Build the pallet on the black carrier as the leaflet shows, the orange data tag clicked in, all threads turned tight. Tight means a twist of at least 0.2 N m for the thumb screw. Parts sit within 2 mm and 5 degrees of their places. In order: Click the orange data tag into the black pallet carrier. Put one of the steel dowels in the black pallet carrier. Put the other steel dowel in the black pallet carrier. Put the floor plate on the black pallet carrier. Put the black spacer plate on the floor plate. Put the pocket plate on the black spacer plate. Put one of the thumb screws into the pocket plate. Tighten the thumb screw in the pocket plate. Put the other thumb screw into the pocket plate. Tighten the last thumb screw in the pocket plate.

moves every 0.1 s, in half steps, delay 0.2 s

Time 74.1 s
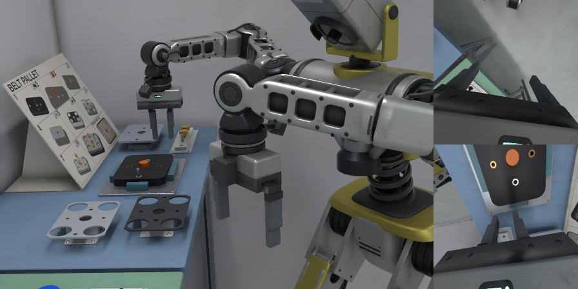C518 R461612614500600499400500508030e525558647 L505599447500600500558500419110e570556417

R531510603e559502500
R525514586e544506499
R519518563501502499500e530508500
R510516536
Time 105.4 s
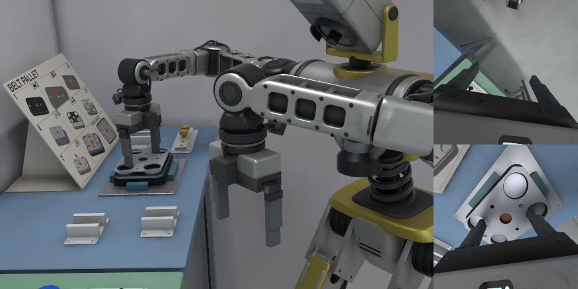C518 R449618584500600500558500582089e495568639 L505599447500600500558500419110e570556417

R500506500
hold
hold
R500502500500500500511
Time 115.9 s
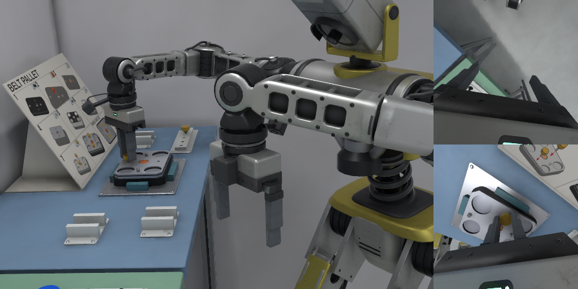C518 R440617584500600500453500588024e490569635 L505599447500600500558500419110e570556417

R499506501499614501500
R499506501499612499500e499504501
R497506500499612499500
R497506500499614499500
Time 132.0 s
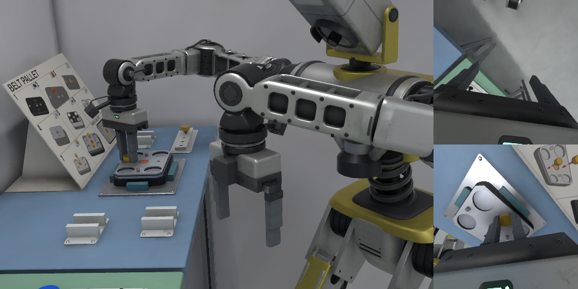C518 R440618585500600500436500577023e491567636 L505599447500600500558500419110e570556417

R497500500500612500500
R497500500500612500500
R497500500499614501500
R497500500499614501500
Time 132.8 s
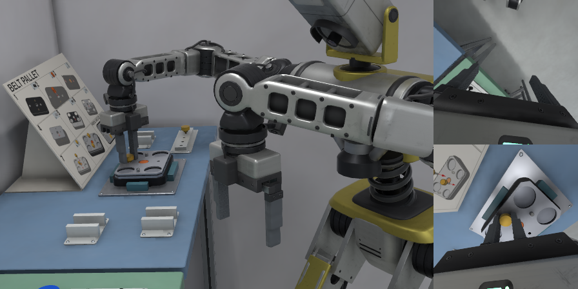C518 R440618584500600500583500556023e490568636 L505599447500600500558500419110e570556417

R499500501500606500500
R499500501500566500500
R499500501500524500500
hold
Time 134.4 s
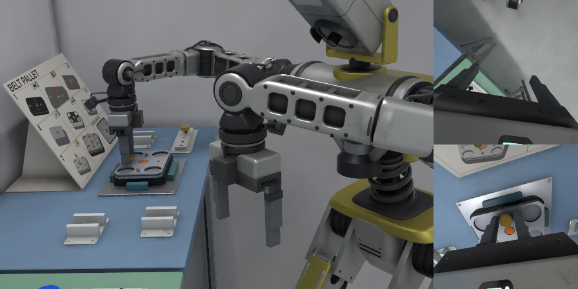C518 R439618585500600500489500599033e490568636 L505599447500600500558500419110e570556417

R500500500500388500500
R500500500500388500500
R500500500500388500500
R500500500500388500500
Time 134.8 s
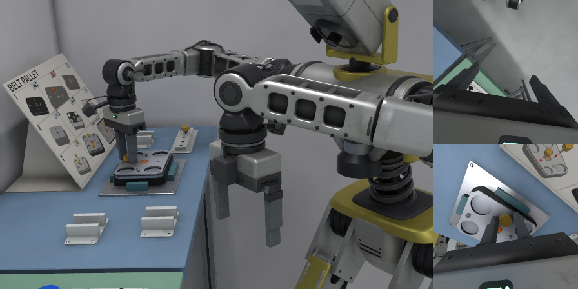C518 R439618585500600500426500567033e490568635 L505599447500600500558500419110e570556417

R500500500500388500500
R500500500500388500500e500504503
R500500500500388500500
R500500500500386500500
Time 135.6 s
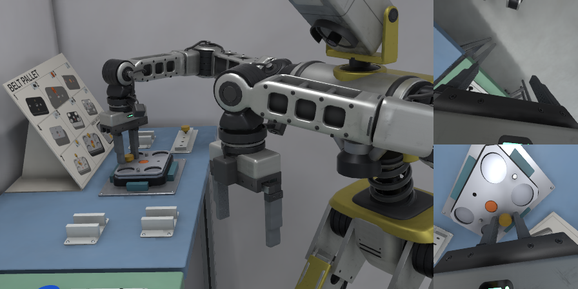C518 R439618585500600500450500413033e490568635 L505599447500600500558500419110e570556417

R500500500500404500484
R500500500500480500500
R500500500500564500500
R500500500500606500500
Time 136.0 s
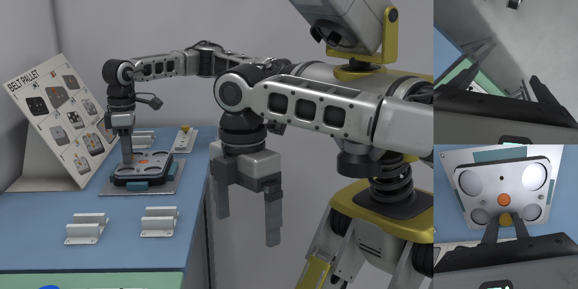C518 R439618584500600500504500400024e490568635 L505599447500600500558500419110e570556417

R500500500500612500500
R500500500500612500491e499504501
R500500500500612500500
R500500500500612500500
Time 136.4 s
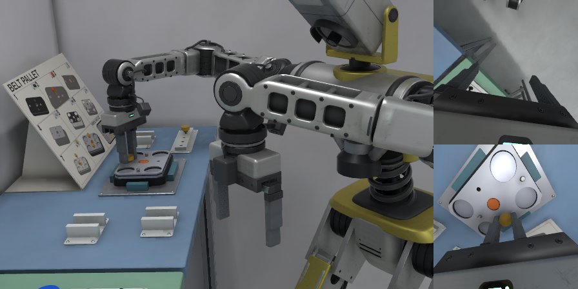C518 R439618585500600500431500428024e491568636 L505599447500600500558500419110e570556417

R499500499500614500500
R499500499500614500500
R499500499500612500500
R499500499500612500500
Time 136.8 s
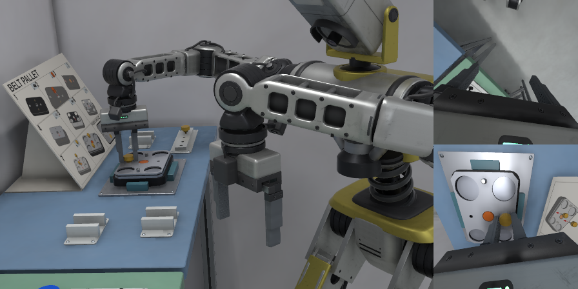C518 R440618585500600500400500494024e491568636 L505599447500600500558500419110e570556417

R499500499500612500500
R499500499499612501500
R499500499499612501500
R499500499500614500500
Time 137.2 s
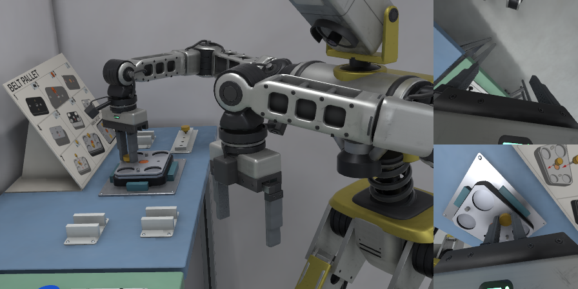C518 R440618585500600500436500577024e491567636 L505599447500600500558500419110e570556417

R496500499499614499500
R497500500499612501500e499504501
R497500500499612501500
R497500500499612501500
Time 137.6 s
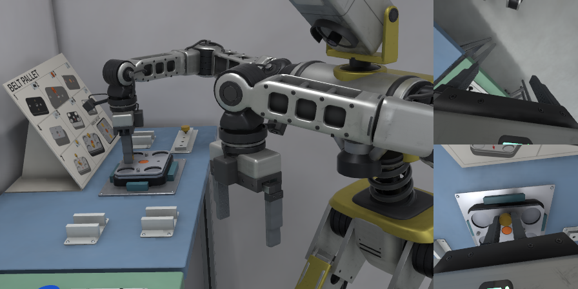C518 R440618584500600500514500599024e491568636 L505599447500600500558500419110e570556417

R497500500500612500500
R497500500500614500500
R497500500499614501500
R499500501499612501500
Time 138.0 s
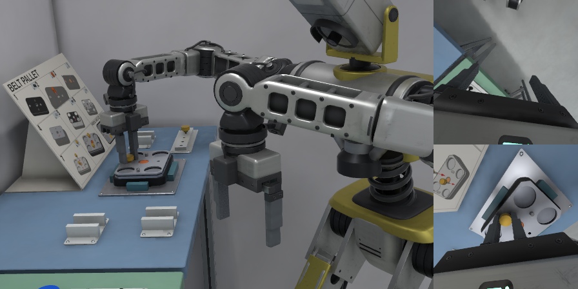C518 R440618584500600500583500556024e490568635 L505599447500600500558500419110e570556417

R499500501499604501500
R499500501500566500500
R499500501500526500500
hold
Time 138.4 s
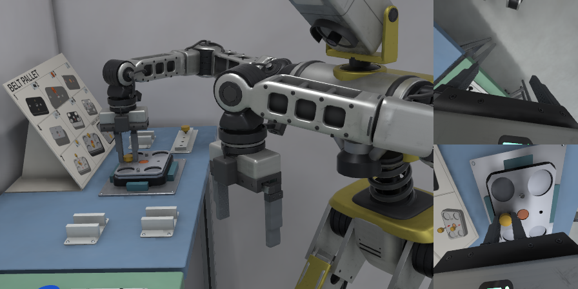C518 R440618584500600500599500490024e490568635 L505599447500600500558500419110e570556417

hold
R499500501500454500510
R499500501500410500500
R499500501500392500500
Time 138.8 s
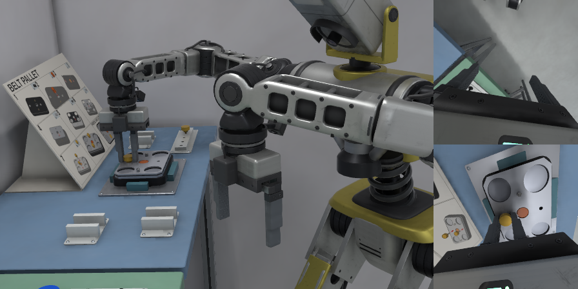C518 R440618584500600500600500500026e490568635 L505599447500600500558500419110e570556417

R500500500500392500500
R500500500500392500500
R500500500500392500500e500506503
R500500500500392500500
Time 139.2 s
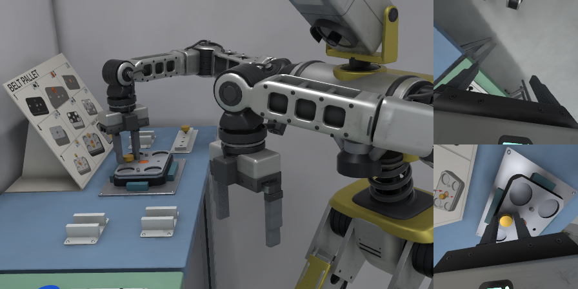C518 R439618585500600500570500572034e490567635 L505599447500600500558500419110e570556417

R500500500499392501500
R500500500500394500500
R500500500501394501500
R500500500501392501500
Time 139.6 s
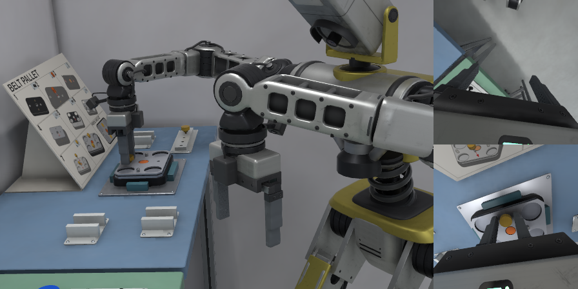C518 R439618585500600499507501600034e491568636 L505599447500600500558500419110e570556417

R500500500500392500500
R500500500500392500500
R500500500500392500500
R500500500500392500500
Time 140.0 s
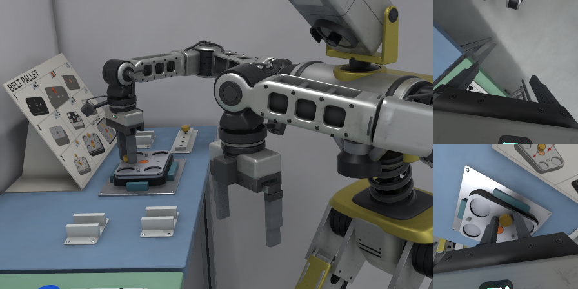C518 R439618585500600500426500567034e490568636 L505599447500600500558500419110e570556417

R500500500500394500500
R500500500500394500500
R500500500500392500500
R500500500500392500500
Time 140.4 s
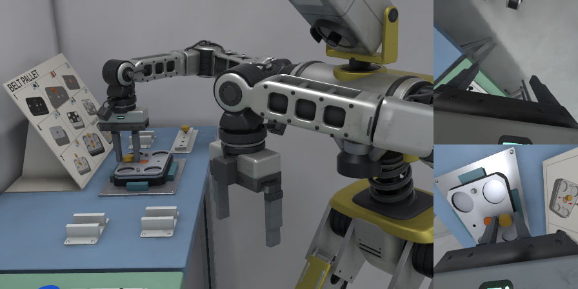C518 R439618585500600500400500494034e490568636 L505599447500600500558500419110e570556417

R500500500500392500500
R500500500500392500500
R500500500500394500500
R500500500500394500500e499504501
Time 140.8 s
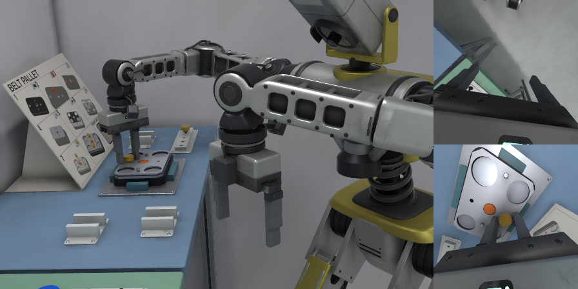C518 R439618585500600500435500424034e490568636 L505599447500600500558500419110e570556417

R500500500500408500485
R500500500500480500500
R500500500500560500500
R500500500500600500500
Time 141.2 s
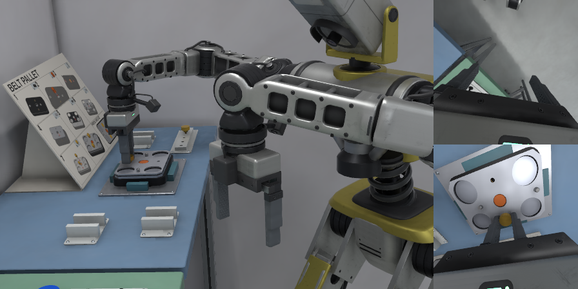C518 R439618585500600500482500402023e490568636 L505599447500600500558500419110e570556417

R500500500500608500494
R500500500500608500500
R500500500500608500500
R499500499500608500500
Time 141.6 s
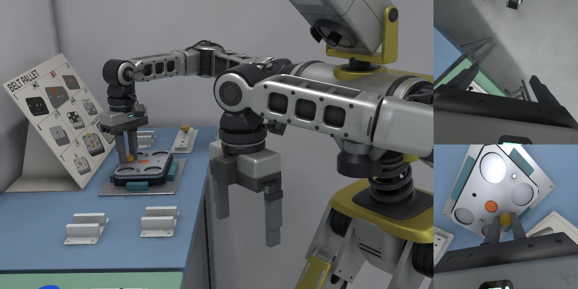C518 R439618585500600500419500441023e491568636 L505599447500600500558500419110e570556417

R499500499500608500500
R499500499500608500500
R499500499500608500500e499506501
R499500499499608499500
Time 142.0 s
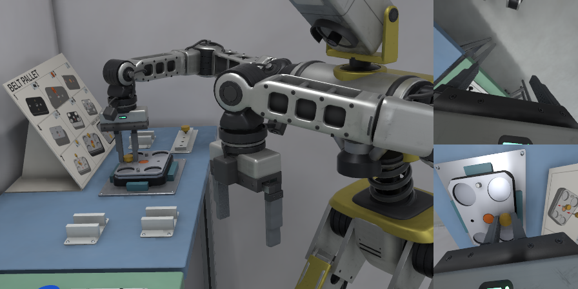C518 R440618585500600500402500518023e491567636 L505599447500600500558500419110e570556417

R499500499497608500500
R499502499499610501500
R497502500500610500500
R499502501501610499500
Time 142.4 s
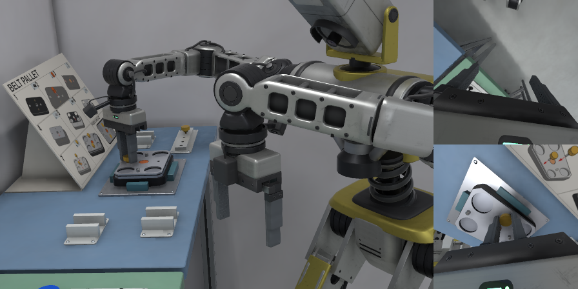C518 R440618584499600499443500582024e491568636 L505599447500600500558500419110e570556417

R500500500500610500500
R500500500500610500500
R500500500499608499500
R500500500499610499500
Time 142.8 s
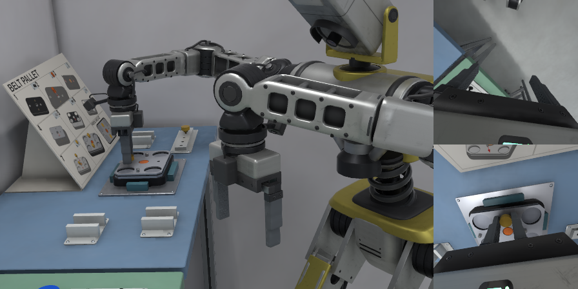C518 R439618585499600500510500599024e491568636 L505599447500600500558500419110e570556417

R500500500500610500500
R501500499500610500500
R499500499500610500500
R499500499500610500500e497506500
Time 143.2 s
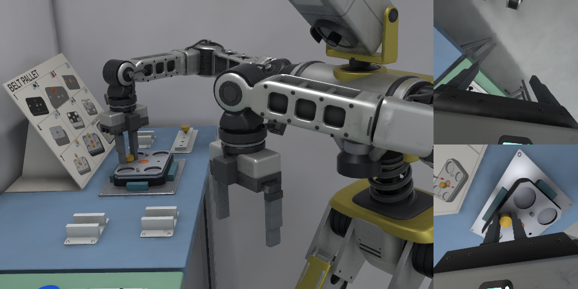C518 R440618585500600500584500554025e491567636 L505599447500600500558500419110e570556417

R499500499500602500500
R499500499499566501500
hold
R497500500500504500500
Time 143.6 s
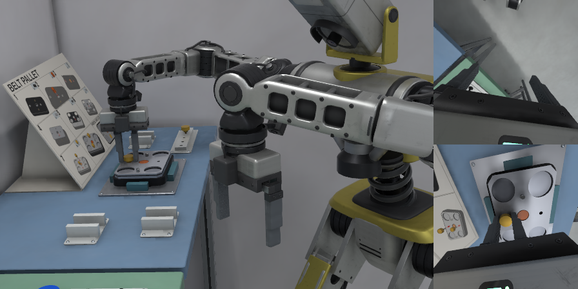C518 R440618584500600500599500490024e491568636 L505599447500600500558500419110e570556417

hold
hold
R500500500
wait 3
R500500500500500500522
hold
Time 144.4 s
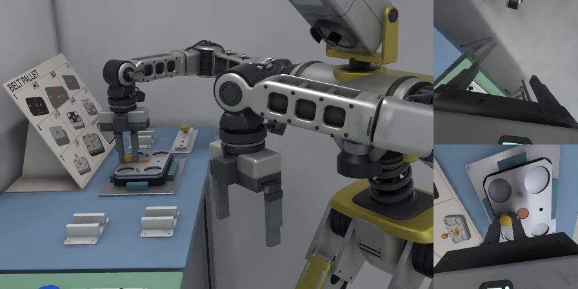C518 R440618584500600500599500488023e491568636 L505599447500600500558500419110e570556417

hold
hold
hold
R502484504
R502462510
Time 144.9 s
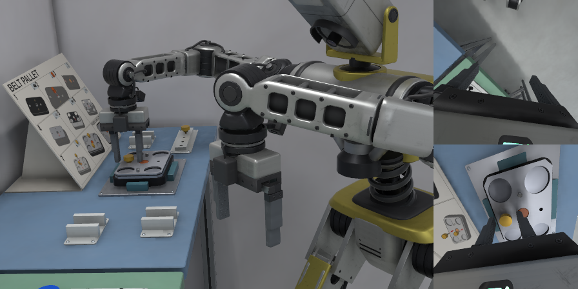C518 R440618584500600500599500488045e491568636 L505599447500600500558500419110e570556417

R507462519500480500500
R512476529500456500500
R516488539500440500500
R518496546500434500500
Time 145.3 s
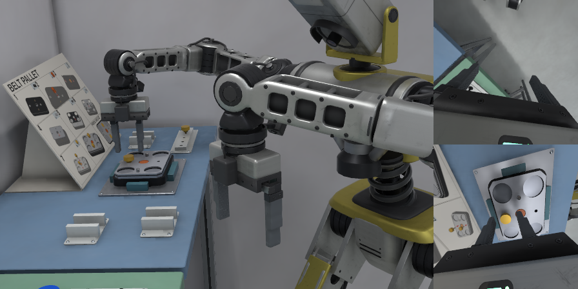C518 R441612589500600500600500504045e494565637 L505599447500600500558500419110e570556417

R520500550500434500500
R521502551500434500500
R521502551500432500500e549480517
R521502551500432500500e548486516
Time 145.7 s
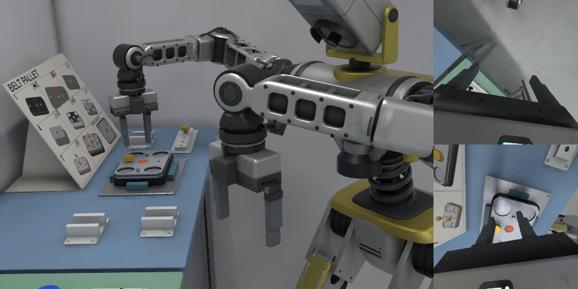C518 R445611599500600500586500550045e504559642 L505599447500600500558500419110e570556417

R521502551500432500500e545490513
R521502551500432500500e542490510
R521502551501432501500e544492510
R521500551501434501500e539496508
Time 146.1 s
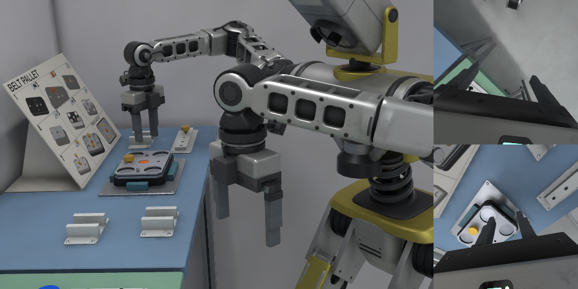C518 R450612610500600499551501586045e514556645 L505599447500600500558500419110e570556417

R521500551500434500500
R521502551500432500500
R521502551501432501500
R520500550503432500500
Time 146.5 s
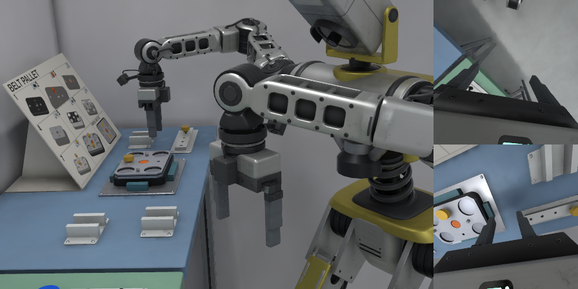C518 R455612621499600499504501600045e523555646 L505599447500600500558500419110e570556417

R520500550501432499500e533508505
R521502551500434500500e531510504
R521502551500434500500e531512504
R521500551500432500500
